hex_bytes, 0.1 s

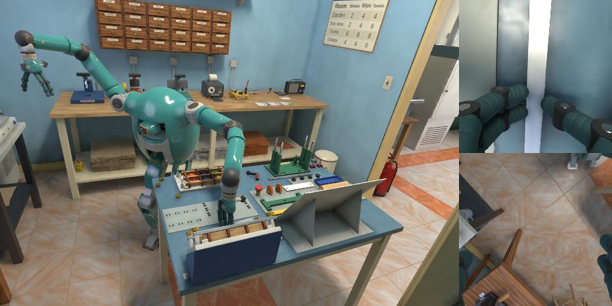R -908 397 1290, 0 100 0, 97 0 -25, 126, tips 0 -75 146, 12 74 147, -12 74 147. L 54 773 857, 0 100 -1, 44 -1 -90, 12, tips 0 14 144, 12 -15 146, -12 -15 146. Base. Camera 805, 4 45 89, 100 -9 0

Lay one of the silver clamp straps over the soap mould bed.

8008008008008008000008008008008008008008008008007E17D56E58027FF81FFFF800800800800800800800800800800800800
